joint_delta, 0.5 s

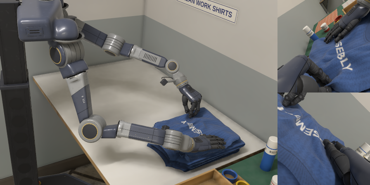R joints 58 33 -36 58 69 -47 -63, 596 -426 820, 37 8 -92, 90 20 38, 30, tips 56 104 75, 27 143 97, 5 154 102, -18 145 97, -39 123 85. L joints -28 72 -52 9 80 -39 -43, 633 -222 889, 8 -14 -99, -49 86 -16, 0, tips 15 -35 125, 25 -49 125, 6 -50 127, -10 -43 56, -22 -42 51. Torso joints 608. Base. Camera -52 -1373 1692, 30 83 -47, 95 -31 7

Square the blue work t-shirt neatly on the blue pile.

R496506495492487497513485t500500500i501495506m499497503r500498502 L538476485574480503538500t505457477i492520490m497521486r500500500l500500500
